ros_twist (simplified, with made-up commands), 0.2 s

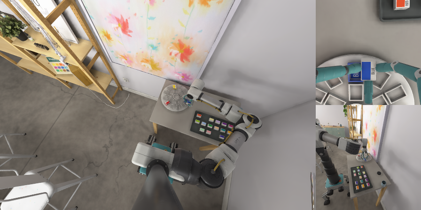R 536 -109 62, -1 0 -100, -82 58 1, 25, tips 0 -19 198, 17 10 199, -15 9 198. Base. Camera 37 10 1129, 34 12 -93, 31 -95 0

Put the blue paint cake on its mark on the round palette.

twist: {linear: {x: 0.076, y: 0.046, z: -0.016}, angular: {x: 0.00, y: 0.00, z: 0.00}}
gripper: {position: 0.010}
thumb: {thumb_x: 0.000, thumb_y: 0.000, thumb_z: 0.000}
index: {index_x: 0.000, index_y: 0.000, index_z: 0.000}
middle: {middle_x: 0.000, middle_y: 0.000, middle_z: 0.000}
cmd_vel: {linear: {x: 0.000, y: 0.000}, angular: {z: 0.00}}
